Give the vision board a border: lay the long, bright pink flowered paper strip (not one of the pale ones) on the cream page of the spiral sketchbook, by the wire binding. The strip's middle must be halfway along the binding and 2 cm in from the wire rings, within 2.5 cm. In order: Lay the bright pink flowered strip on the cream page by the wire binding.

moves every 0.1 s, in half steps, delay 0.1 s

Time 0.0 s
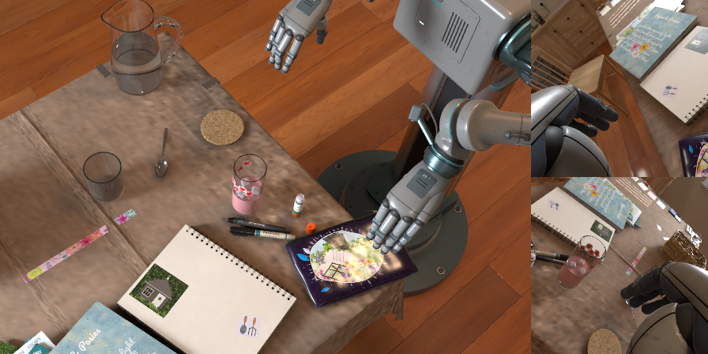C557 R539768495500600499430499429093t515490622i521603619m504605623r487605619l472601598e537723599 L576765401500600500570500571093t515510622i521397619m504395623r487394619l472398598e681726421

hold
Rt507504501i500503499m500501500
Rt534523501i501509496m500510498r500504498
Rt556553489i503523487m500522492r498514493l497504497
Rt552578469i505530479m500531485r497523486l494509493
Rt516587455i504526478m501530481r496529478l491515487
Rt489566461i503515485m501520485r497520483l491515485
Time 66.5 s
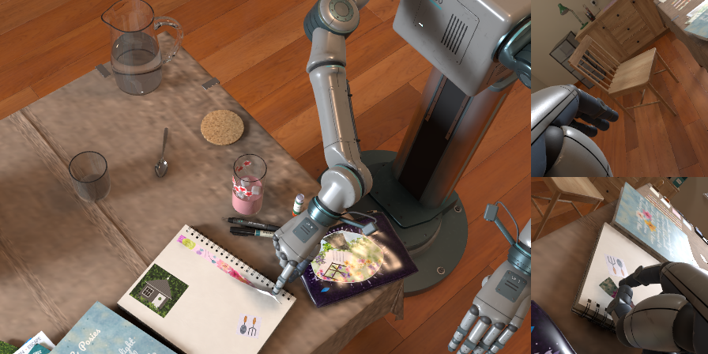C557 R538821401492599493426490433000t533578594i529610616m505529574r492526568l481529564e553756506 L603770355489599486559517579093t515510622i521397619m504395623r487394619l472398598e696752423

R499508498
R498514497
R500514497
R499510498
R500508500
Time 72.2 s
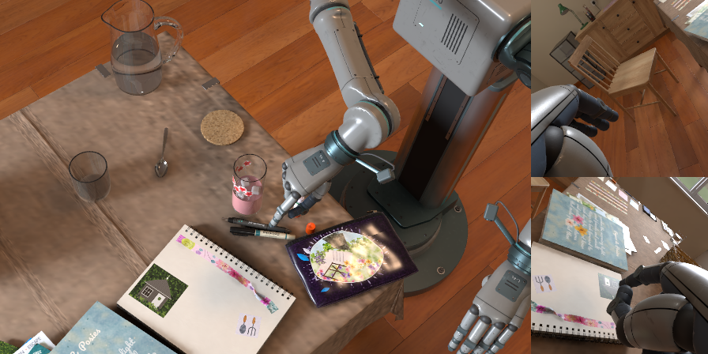C557 R537781414491599495411489456000t533578594i529610616m505529574r492526568l481529564e548734514 L603770355489599486559517579093t515510622i521397619m504395623r487394619l472398598e696752423

hold
hold
hold
hold
hold
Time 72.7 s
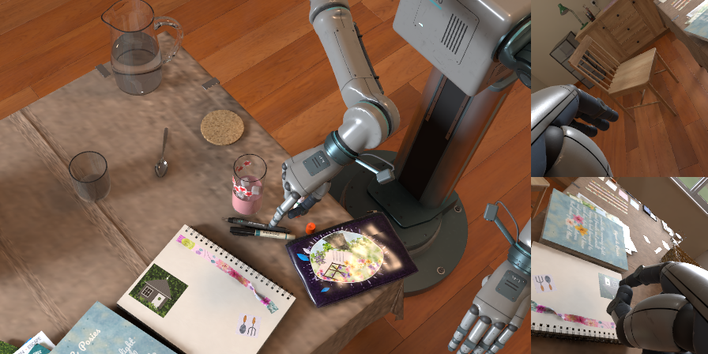C557 R537781414491599495411489456000t533578594i529610616m505529574r492526568l481529564e548734514 L603770355489599486559517579093t515510622i521397619m504395623r487394619l472398598e696752423

done
